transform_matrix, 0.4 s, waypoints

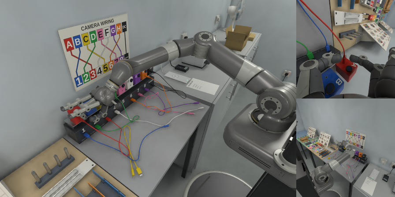R 606 547 1008, 2 76 -64, -15 64 75, 21, tips 0 -23 158, 30 124 157, 0 21 160, -30 120 161. Base. Camera 1 725 1558, 59 -54 -60, -67 -75 1
matrix: -0.989 -0.145 0.017 0.606 -0.081 0.640 0.764 0.547 -0.122 0.755 -0.645 1.008; gripper: 0.021; thumb: 0.000 -0.023 0.158; index: 0.030 0.124 0.157; middle: 0.000 0.021 0.160; ring: -0.030 0.120 0.161
base: 0.000 0.000 0.000

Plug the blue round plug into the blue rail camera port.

matrix: -0.989 -0.146 0.015 0.602 -0.083 0.640 0.764 0.532 -0.121 0.754 -0.645 1.021; index: 0.030 0.125 0.157; middle: 0.000 0.022 0.160; ring: -0.030 0.124 0.157
